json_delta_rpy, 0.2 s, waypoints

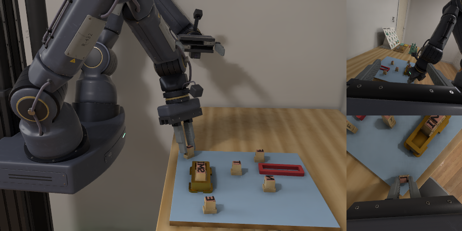R 392 -86 839, 22 -20 -95, -66 -75 0, 19. L 413 119 1058, 28 -96 -7, -96 -28 8, 110. Base. Camera 477 -951 1236, -13 93 -34, 99 14 0

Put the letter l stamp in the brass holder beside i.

{"right": {"position": {"x": 0.1, "y": -0.7, "z": 21.4}, "rotation": {"roll": 0.0, "pitch": 0.1, "yaw": -0.5}, "grip": 0.12}, "left": {"position": {"x": 0.2, "y": 0.2, "z": -0.1}, "rotation": {"roll": 0.1, "pitch": -0.1, "yaw": 0.0}}, "base": {"forward": 0.1, "left": 0.1, "turn_left": 0.0}}
